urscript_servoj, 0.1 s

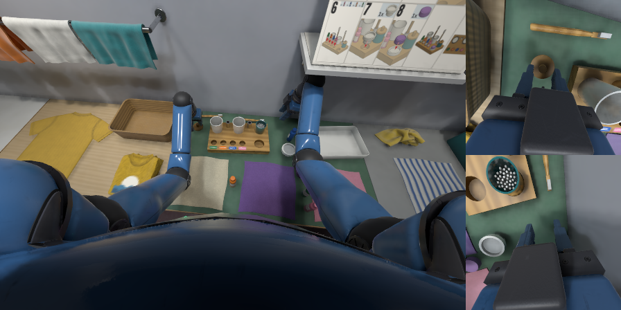R joints 5 41 74 16 -108 -89, 675 -212 118, 12 26 -96, 99 -3 12, 41. L joints 3 25 89 1 -97 -3, 640 244 57, 30 0 -95, 0 -100 0, 38. Torso joints 618. Base. Camera 95 5 725, 47 3 -88, 7 -100 0
servoj([0.0938, 0.7167, 1.2875, 0.2847, -1.8893, -1.5487]) # right
rq_move(145) # right
servoj([0.0550, 0.4434, 1.5609, 0.0126, -1.6959, -0.0497]) # left
rq_move(152) # left
set_torso([0.618])
set_base([0.000, 0.000, 0.0000])

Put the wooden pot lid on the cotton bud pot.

servoj([0.0576, 0.4400, 1.5118, 0.0182, -1.6385, -0.0507]) # left
rq_move(159) # left
set_base([0.000, 0.000, -0.0001])
